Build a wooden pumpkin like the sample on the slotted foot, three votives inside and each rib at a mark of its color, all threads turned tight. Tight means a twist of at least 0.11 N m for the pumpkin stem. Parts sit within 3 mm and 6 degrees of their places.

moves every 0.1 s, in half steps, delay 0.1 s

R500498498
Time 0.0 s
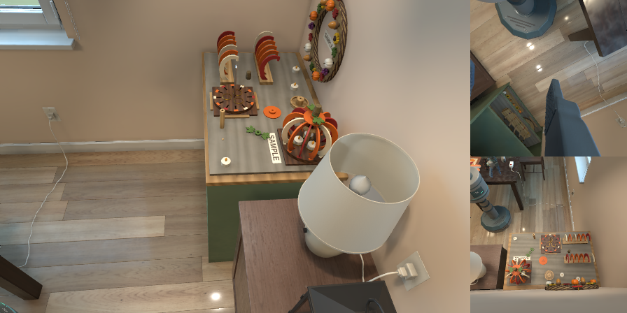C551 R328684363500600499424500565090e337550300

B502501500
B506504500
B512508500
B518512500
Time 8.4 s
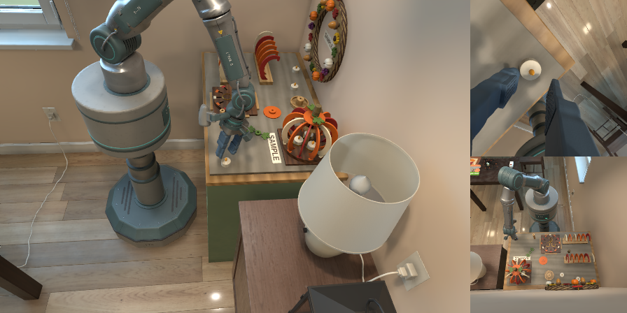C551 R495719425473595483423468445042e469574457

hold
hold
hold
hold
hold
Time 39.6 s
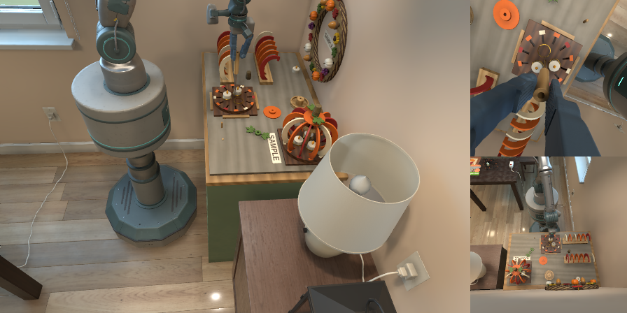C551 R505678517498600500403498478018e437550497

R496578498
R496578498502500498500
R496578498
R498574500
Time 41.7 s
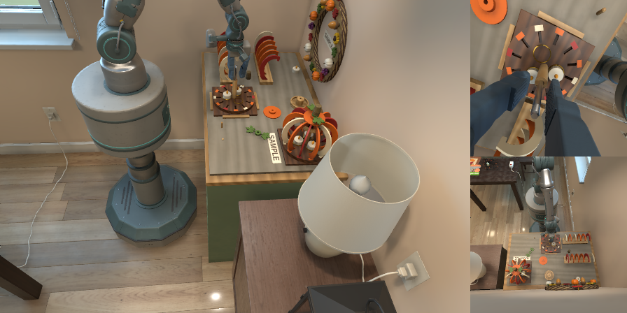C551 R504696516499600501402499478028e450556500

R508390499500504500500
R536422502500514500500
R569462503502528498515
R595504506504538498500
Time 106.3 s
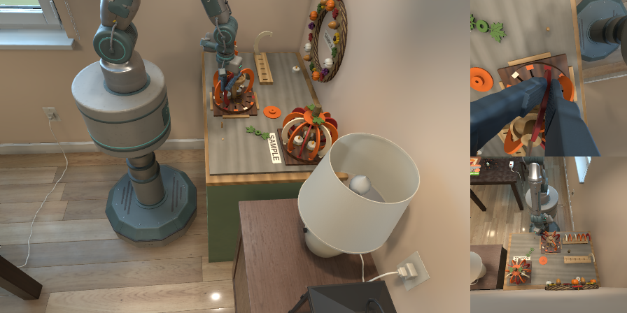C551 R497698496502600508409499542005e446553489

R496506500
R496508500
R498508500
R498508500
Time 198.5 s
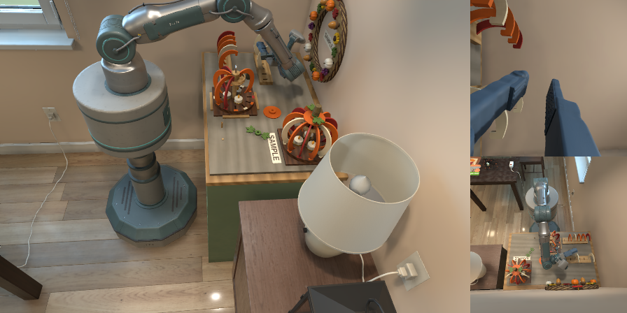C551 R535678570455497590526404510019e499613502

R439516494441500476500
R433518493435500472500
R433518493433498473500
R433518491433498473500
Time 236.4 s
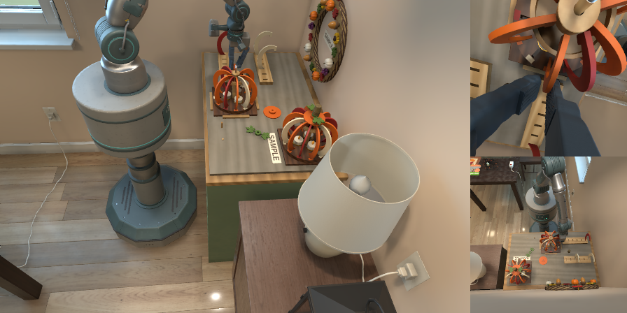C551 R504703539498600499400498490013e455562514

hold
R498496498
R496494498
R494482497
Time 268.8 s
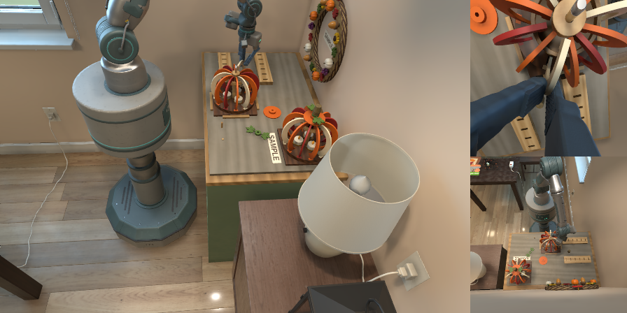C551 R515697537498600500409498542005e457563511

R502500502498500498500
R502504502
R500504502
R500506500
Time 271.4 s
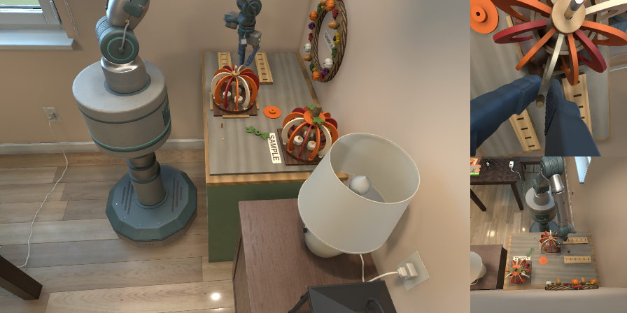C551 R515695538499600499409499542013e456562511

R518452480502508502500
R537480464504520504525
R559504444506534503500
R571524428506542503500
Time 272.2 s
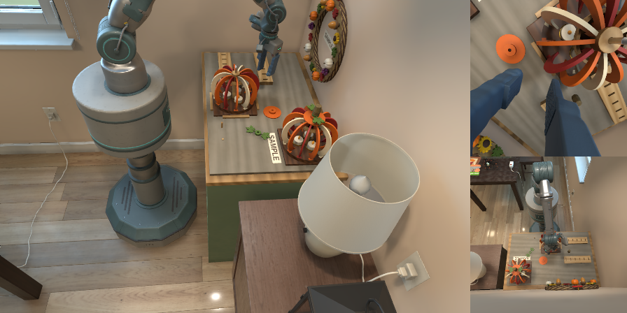C551 R535692520494600507432491572038e467567500

R553582446504530504500
R540592462502524502500
R524596477500514500500
R509586489500506498500
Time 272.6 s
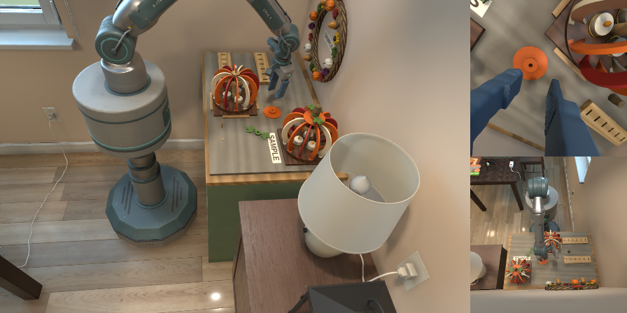C551 R548709508493599512451486586038e482581494

R502566498500502498500
R498538500
R498514500
hold
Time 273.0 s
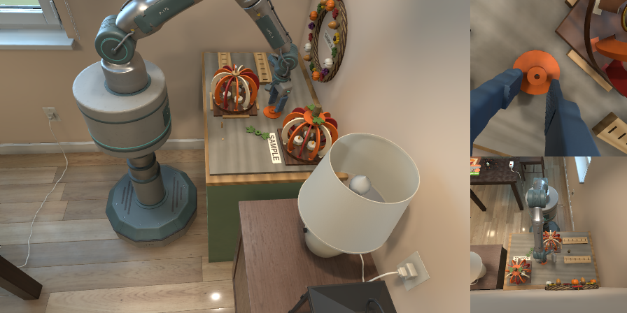C551 R549724507493599512453486587038e489591494

hold
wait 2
R498498502
R498498504
hold
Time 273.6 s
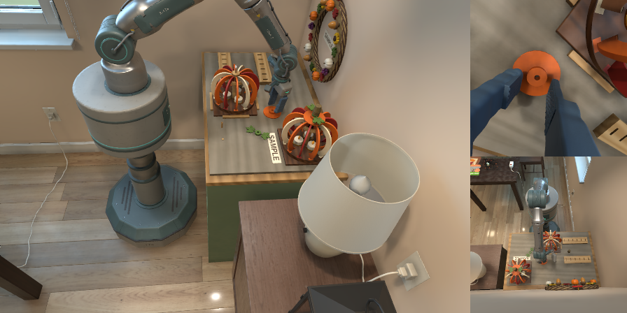C551 R549725507493599512453486587038e489591494

R500498500
hold
R498498500
R498500500
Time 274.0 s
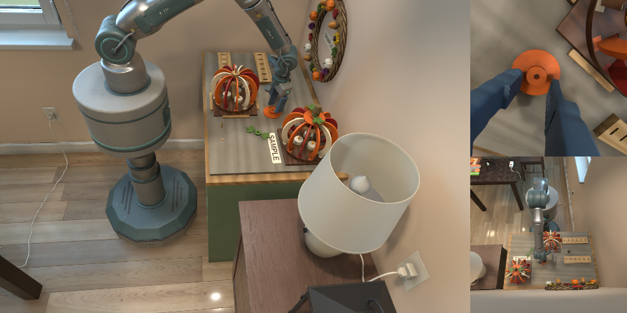C551 R549725507493599512453486587038e489591494

R500504502500502500500
R502510502
R500518502
R498520500
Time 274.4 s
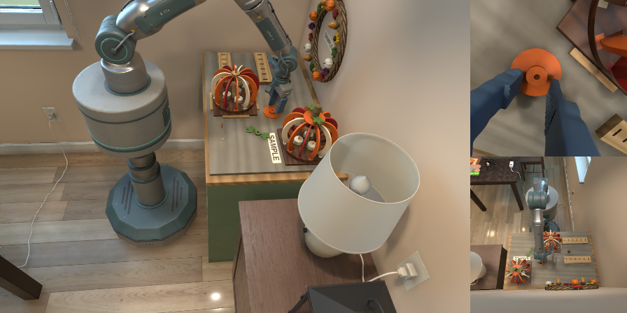C551 R550727508493599512454486588038e490592494

R498520498
R498514498
R498508498
hold
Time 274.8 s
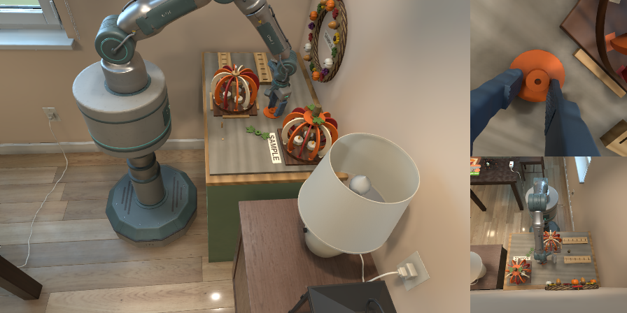C551 R550731508494599512454486588037e491595494

R498504498
R498504498502500502489
hold
hold
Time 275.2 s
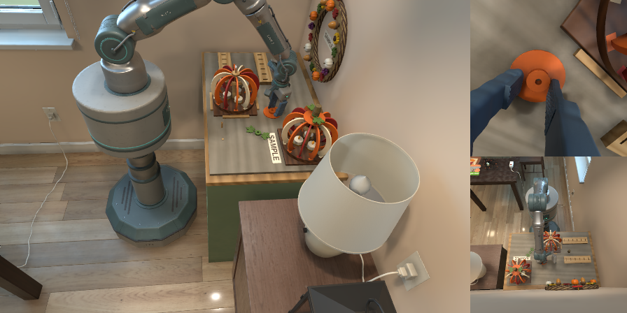C551 R550731507493599512454486588036e492595494

hold
hold
R498502500500500500495
hold
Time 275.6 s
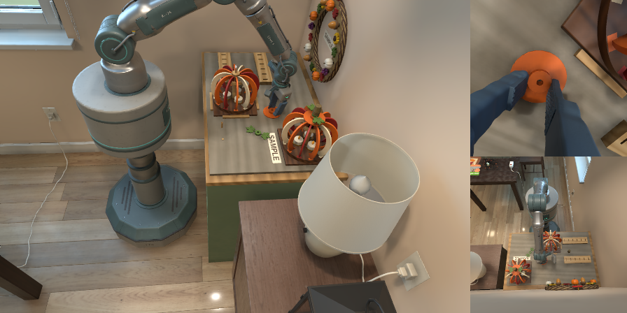C551 R550731507493599512454486588030e492596494

hold
R496470500
R492434503
R484398504
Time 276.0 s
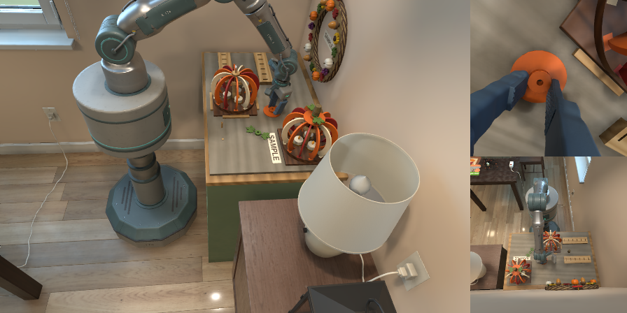C551 R550727507493599512454486588030e491594494

R473382507
R463376512
R453380515
R444386518500498502500
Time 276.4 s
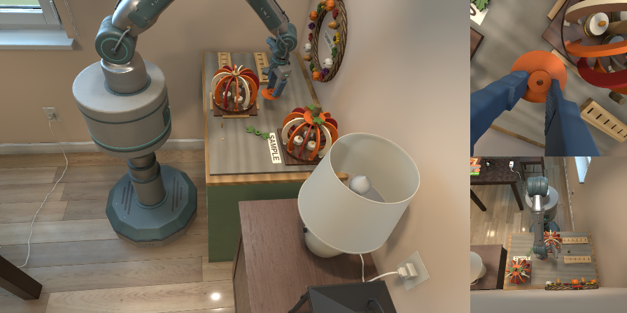C551 R544703509494599512454486588030e479578494

R434390521
R424396524
R416404529
R409418531
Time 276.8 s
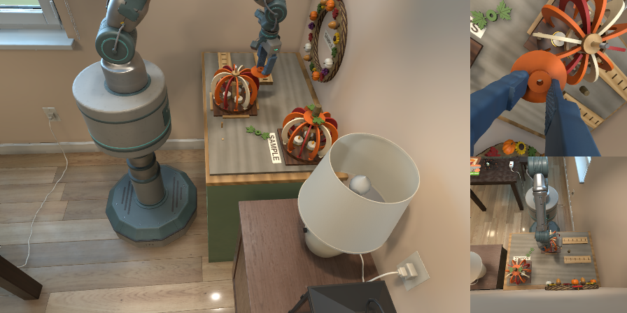C551 R529680514494599512453486587030e460562495

R403438532
R408482529
R426524524502500502500
R457548514
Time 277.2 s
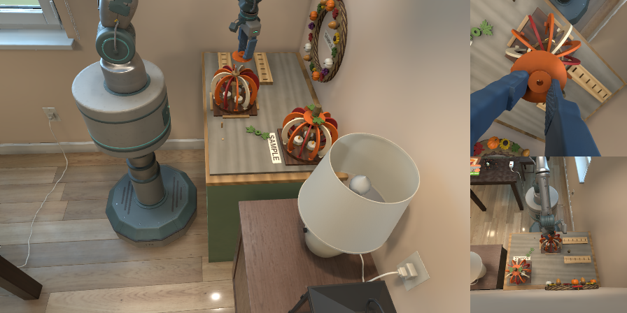C551 R510672520494599512453486587030e441552496

R484550506
R494530501
R496508498
R496496498
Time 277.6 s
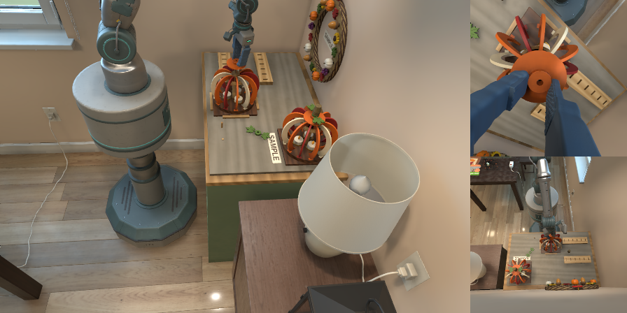C551 R507681521493599513454485587030e443553497

hold
hold
R500500500
R500500502498500500500
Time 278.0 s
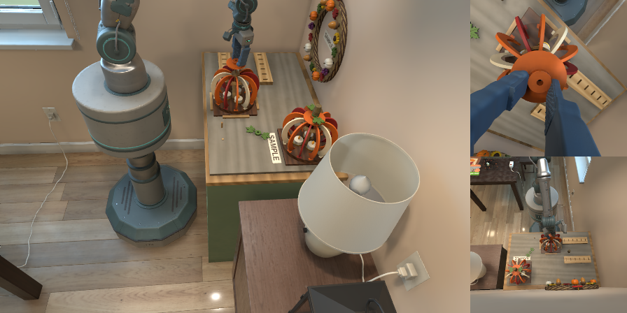C551 R507680521493599513454485587030e443552497

R500500502
R500502500
R498506500
R498508500
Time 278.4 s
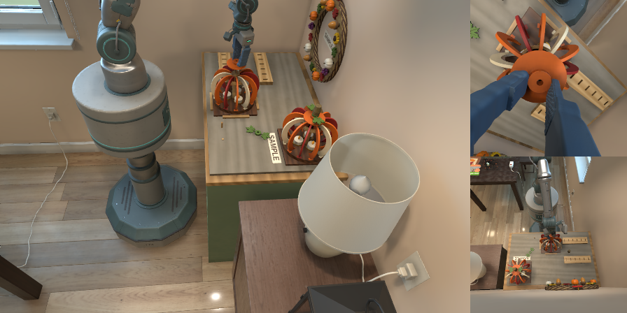C551 R507681522493599512454486587030e444553497

R498508498
R498508498
R498508498
R498508500
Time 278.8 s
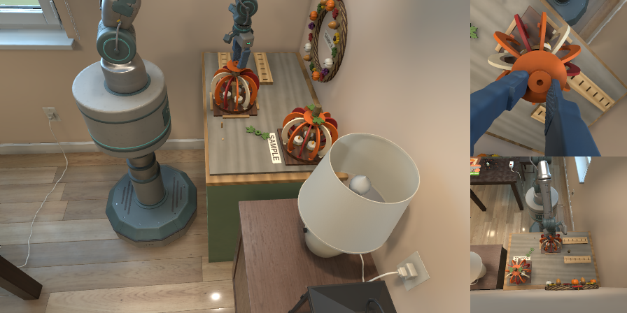C551 R507684522493599512454486587030e445554498

R498508500
R498508498
R498508498
R496508498
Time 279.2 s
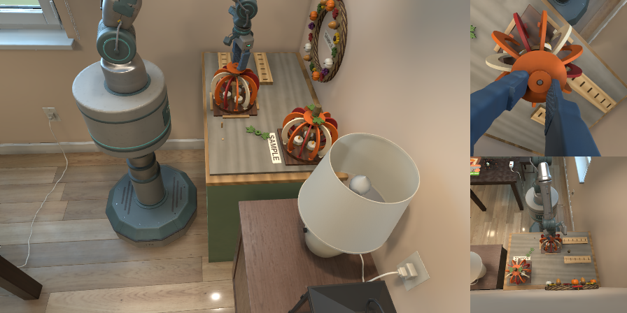C551 R507686522493599512454486587030e447554498

R496510500
R498510500
R498508498
R498508498
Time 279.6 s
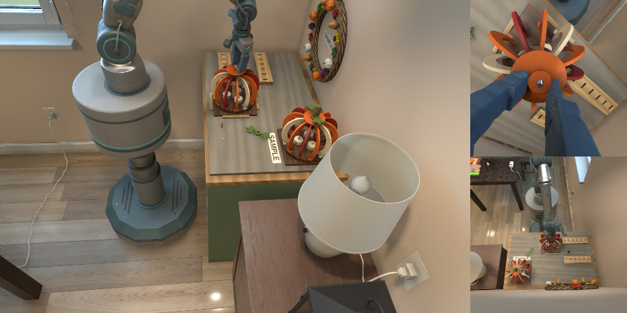C551 R507688522493599512454486587030e448555499

R498508498
R498508500
R498508500
R498508498
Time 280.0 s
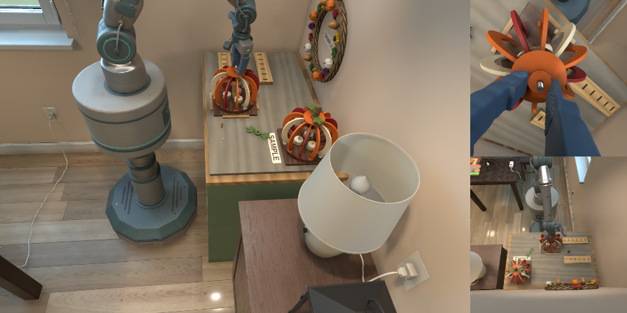C551 R507691522493599512454486587030e450556499

R498504498
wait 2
R498500500500500500510
R498500500500500500507
hold
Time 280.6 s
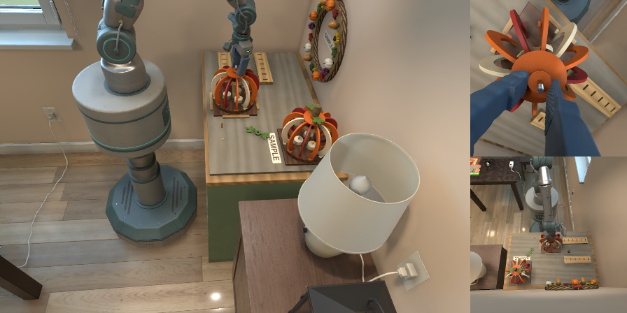C551 R507691522493599512454486587030e450556499

hold
R498500498
R494498503
R494482505
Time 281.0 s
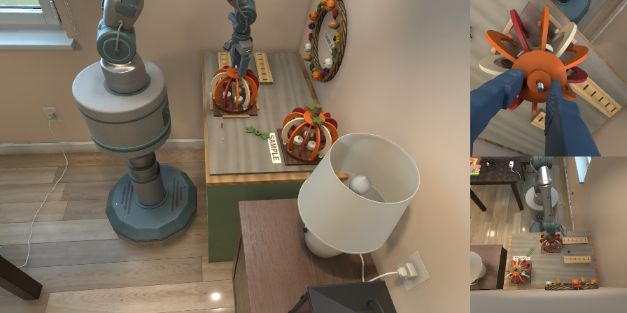C551 R507691522493599512454486588037e450556499

R496456502
R498436498
R500430496
R508452481500510500500
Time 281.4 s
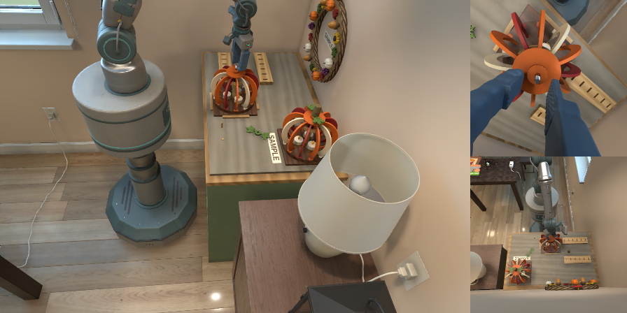C551 R507684522493599512454486587037e445553498

R524486455500526500500
R537522430502538500494
R544546415502546498500
R543558411502548498500
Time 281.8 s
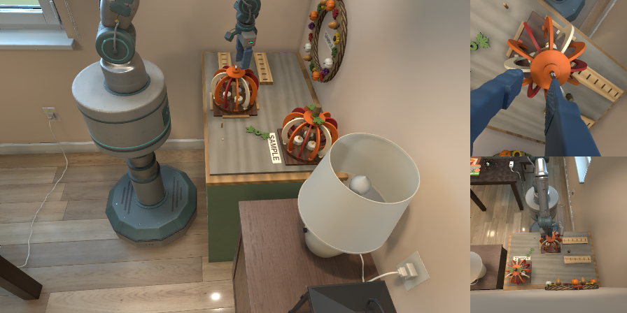C551 R511680514495599514469486594034e445553494

R543566411502548498500
R544570415502548498500
R542574417502546498500
R538578422502544498500
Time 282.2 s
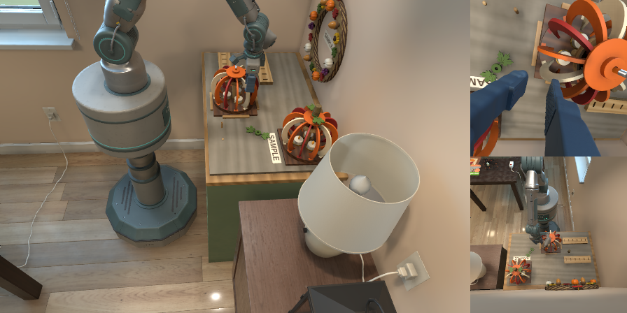C551 R522694495501599517504483599031e457560486

R537582424502542498500
R535586432502538498500
R530588441502534498500
R522578456502526498500
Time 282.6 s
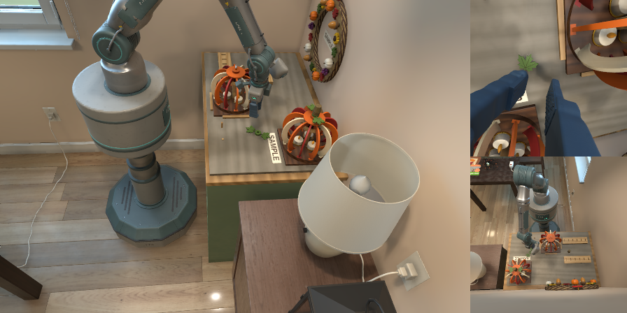C551 R530712479506598518533481592031e471571476

R512562475500514498500
R505540489498506498500
R500516498
hold
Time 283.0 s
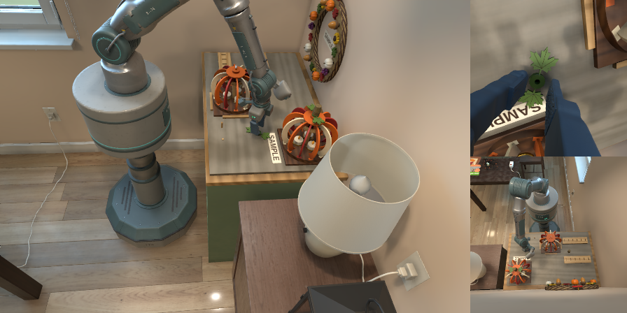C551 R534726473509598518545480587031e480581471

R498496502500500500500
hold
hold
R500498504
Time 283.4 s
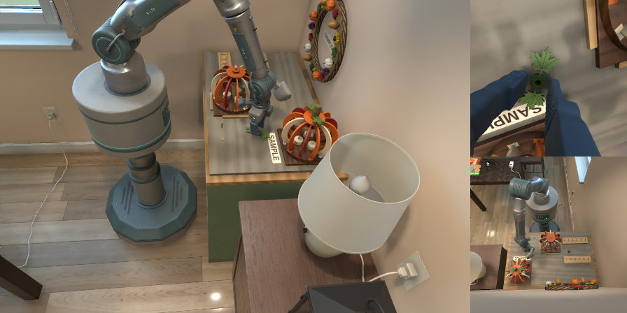C551 R534726473509598518545480587031e480581471

R504500504500502500500
R502502504
R500506502
R498514502
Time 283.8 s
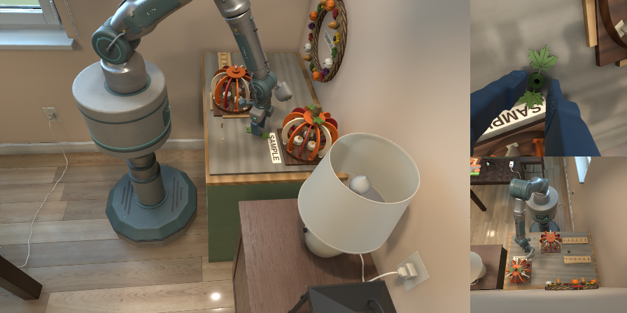C551 R535727473509598518546480587031e481582471

R498520500
R498520500
R498514502
R496510502
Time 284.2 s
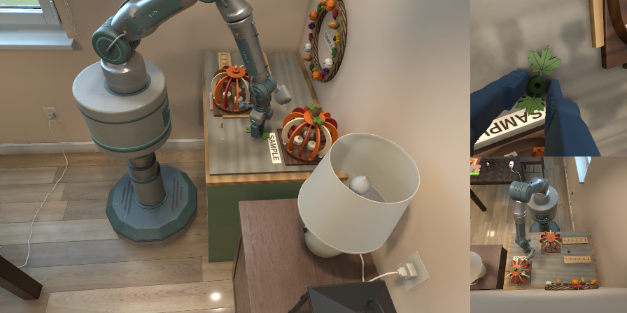C551 R535731473509598518546480587031e483585471

R496506500
hold
R496504500500500498491
hold
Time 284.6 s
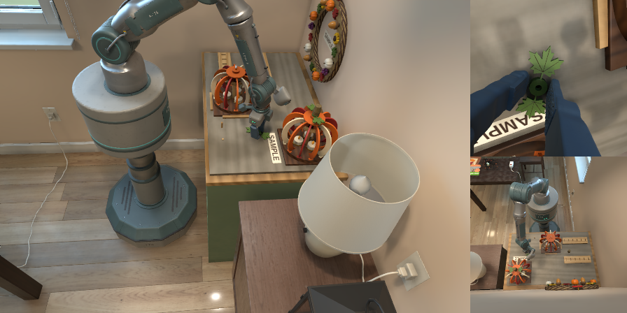C551 R535732473509598517546481587029e484586471

hold
hold
hold
R498502502500500500494
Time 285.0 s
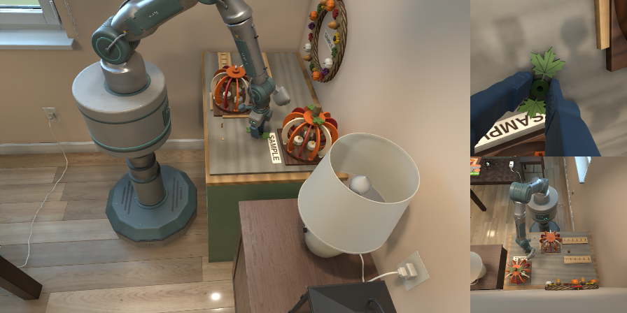C551 R535732473509598517546480587025e483586471

hold
hold
R498472502
R497440506500502500500
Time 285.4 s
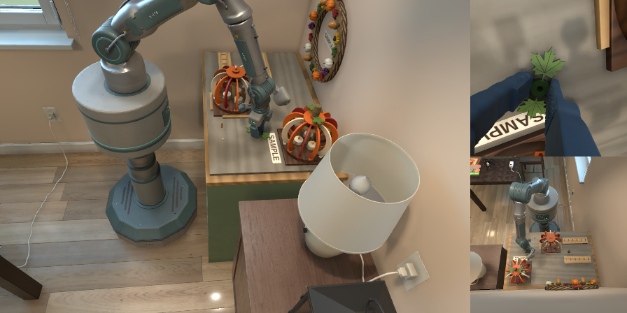C551 R535732473509598517546480587024e484586471

R490408517500510500500
R479392532500518502500
R475390547498528502500
R468396558498534502500
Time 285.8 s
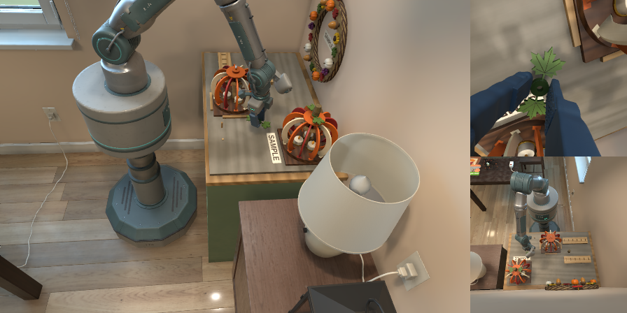C551 R533715476511598517552480583024e473573475

R465404568500538502500
R461408572500542502500
R459414576500546502500
R458418579500548500500
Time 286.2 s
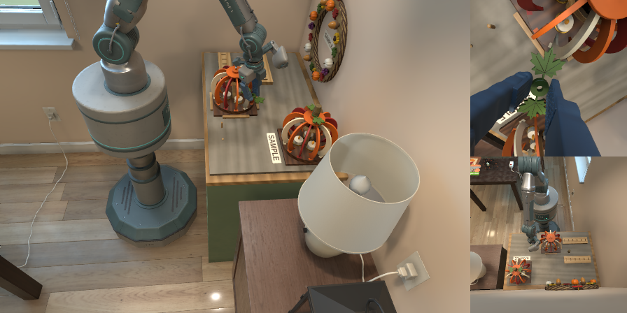C551 R525694489513598512574482565024e455558485

R456422583502550498500
R454428585502550498500
R456440579502548500500
R463456570504542500500
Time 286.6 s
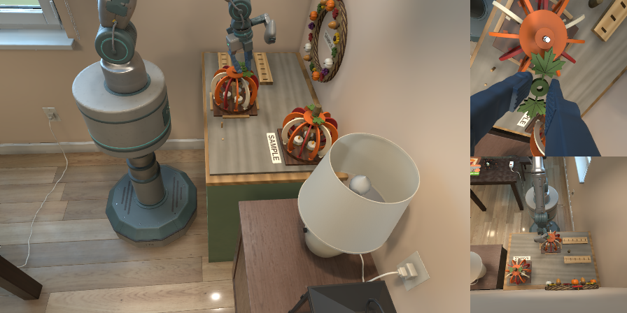C551 R516678507518598505592481535024e436550493

R473490547504530500500
R485522526502516500500
R495542511502506500500
R498546502
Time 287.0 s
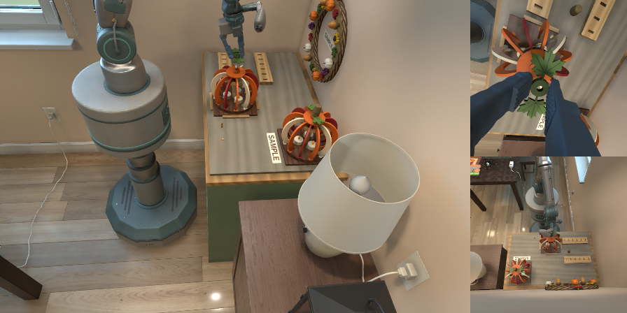C551 R510675517520598502597480513024e430548496

R496528498
hold
hold
hold
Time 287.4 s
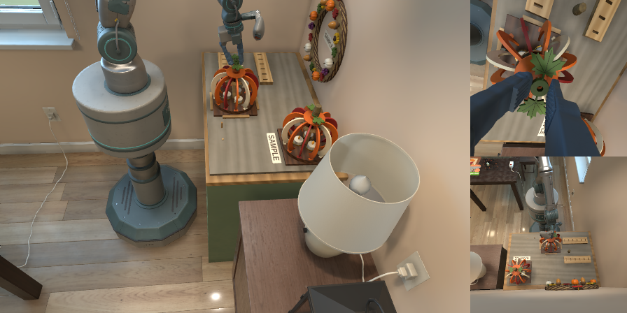C551 R510682518520598502597480512024e434549497

hold
R502500498498500500500
R502500498498502502500
R500502498498502502500
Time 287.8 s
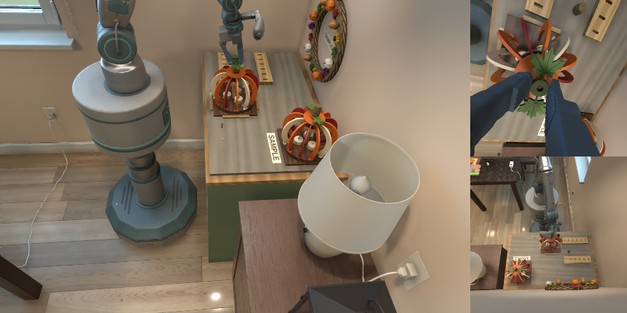C551 R510682517520598502597480512024e435549497

R500504498
R498508498
R498508500
R498508500
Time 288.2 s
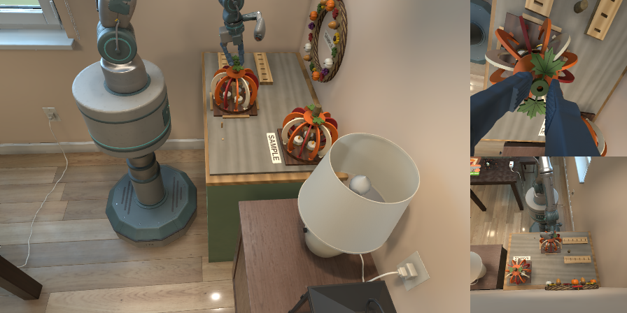C551 R510683517519598501598481512024e436550498

R498506498
R498508498
R498508498
R498508500
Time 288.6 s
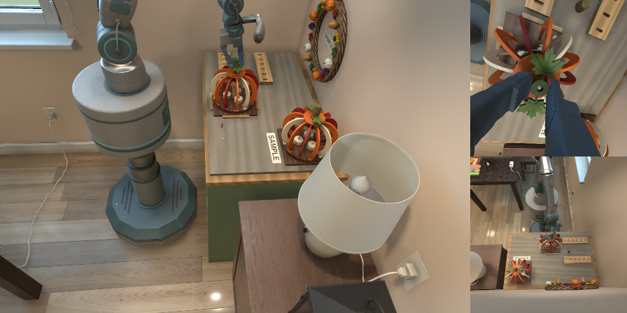C551 R510685517519598501598481512024e438551498

R498508500
R498508500
R498508498
R498508498
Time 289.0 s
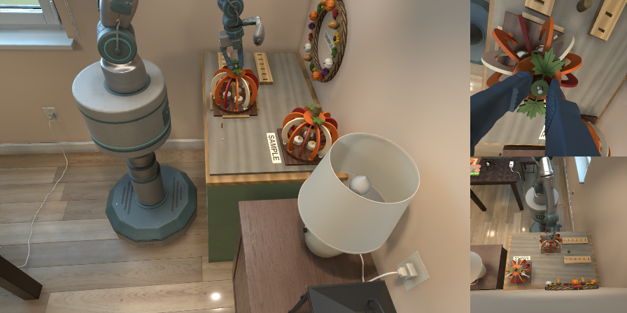C551 R510687517519598501598481512024e440551499

R498508498
hold
hold
R496500500500500500510
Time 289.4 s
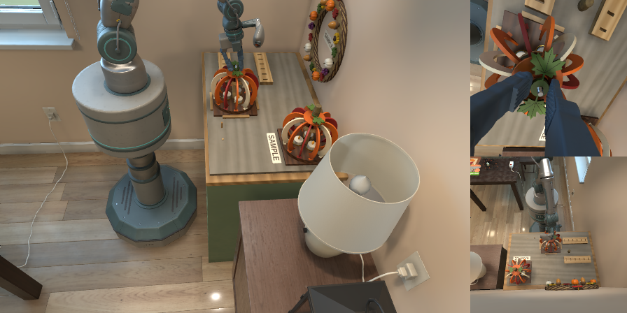C551 R511689517519598501598481512024e441552499

R496500500500500500505
hold
hold
R498498498
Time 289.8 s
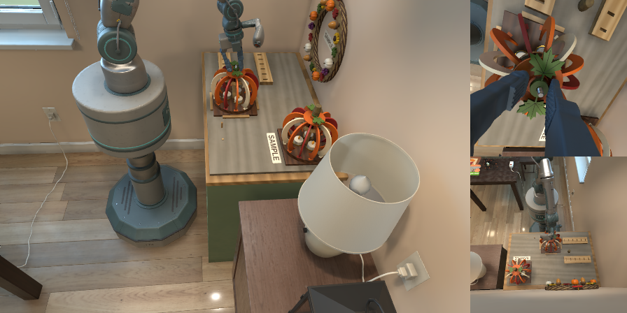C551 R510689517519598501598481512029e441552499

R500496498
R502490500
R502468504500496500500
R503444508498490500500
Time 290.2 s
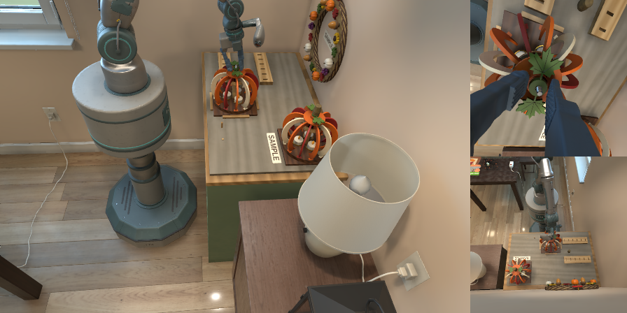C551 R511688517519598501598481512029e441552499

R505434528494470503500
R509442551490446505506
R518480575487424507500
R521520586485410510500
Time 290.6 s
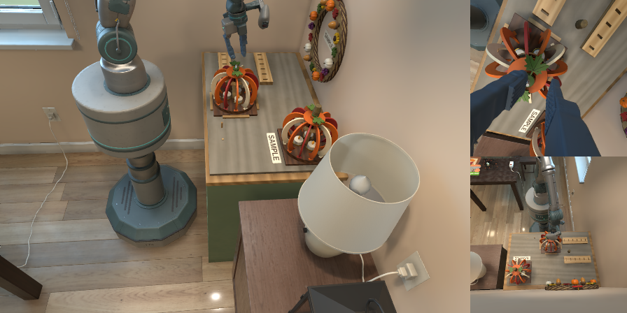C551 R513676525516599501590485541035e435550499

R521552590487406509500
R517566587491408509500
R514576583493412509500
R516582577495416507500
